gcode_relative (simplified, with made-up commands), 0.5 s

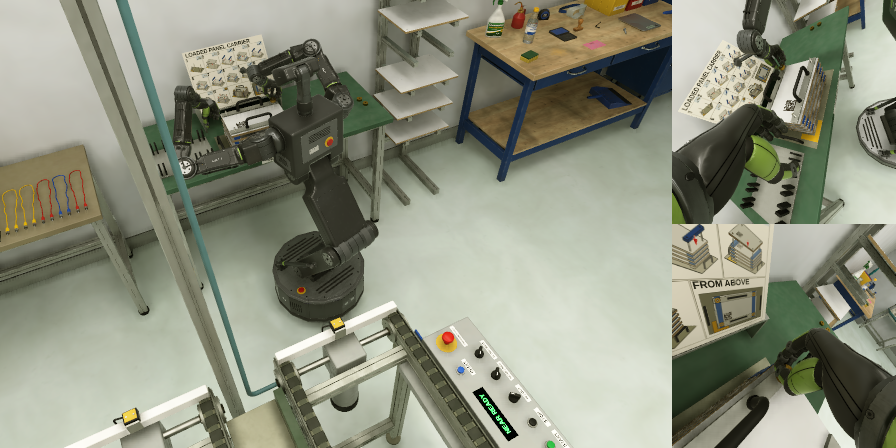R 503 -147 1022, 1 0 -100, 19 -98 1, 0, tips 24 49 117, 23 52 123, 5 65 125, -13 57 122, -28 59 110. L 343 275 1164, 0 0 -100, -43 90 0, 50, tips 15 -15 124, 21 -79 125, 4 -79 125, -13 -80 121, -28 -81 110. Base. Camera -1396 1066 2442, 52 -45 -73, -66 -75 -1

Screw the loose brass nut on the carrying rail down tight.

T1 G91 G1 X-0.9 Y-0.3 Z0.7 A0.0 B-0.2 C-1.7 S0.0
T1 M100 (thumb) -4.8 2.1 1.1
T1 M100 (index) 0.4 -3.8 -0.3
T1 M100 (middle) -0.5 0.6 2.6
T1 M100 (ring) 0.6 -4.9 -0.5
T1 M100 (little) -0.1 -4.9 -1.0
T2 G91 G1 X-0.6 Y-0.7 Z0.4 A0.0 B0.0 C0.0 S49.7
M100 (base) 0.3 -0.1 0.0
